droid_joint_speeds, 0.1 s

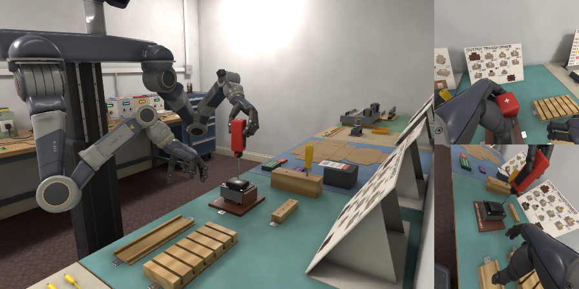R joints 11 25 -70 116 12 -89 23, 330 76 142, -1 0 -100, 71 71 0, 88, tips 15 -5 124, 24 98 125, 6 99 126, -10 41 66, -21 39 59. L joints 87 47 -62 121 73 -83 34, 418 249 278, 5 -58 -81, -99 -11 1, 36, tips 17 -19 124, 20 -70 126, 4 -69 125, -13 -68 121, -28 -66 109. Torso joints 629. Base. Camera 934 -541 479, -59 77 -25, 79 61 -2

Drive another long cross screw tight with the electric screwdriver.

[0.01, 0.00, 0.00, 0.00, 0.00, 0.00, -0.01, 0.08, 0.000, 0.000, 0.000, 0.000, 0.000, 0.000, 0.000, 0.000, 0.000, 0.000, 0.000, 0.000, 0.000, 0.000, 0.000, 0.28, 0.01, 0.14, -0.16, 0.53, -0.29, -0.68, 0.78, 0.000, 0.000, 0.000, 0.000, 0.000, 0.000, 0.000, 0.000, 0.000, 0.000, 0.000, 0.000, 0.000, 0.000, 0.000, 0.000, 0.000, 0.000, 0.00]
